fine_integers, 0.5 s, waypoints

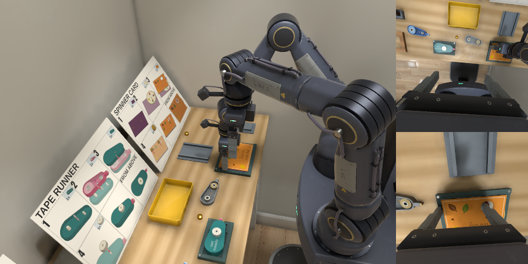R 440 -164 27, -1 0 -100, 0 -100 0, 98. L 371 67 324, 0 0 -100, 0 -100 0, 110. Base. Camera 257 795 955, 23 -74 -63, -97 -25 -5
44023,-16381,2690,-31386,26,87,9798,37139,6707,32358,-31413,0,27,11000,0,0,0

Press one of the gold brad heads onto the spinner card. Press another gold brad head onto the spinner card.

44380,-16613,4540,-31389,23,74,10269,37984,7029,30502,-31413,137,42,7000,3,-7,-2
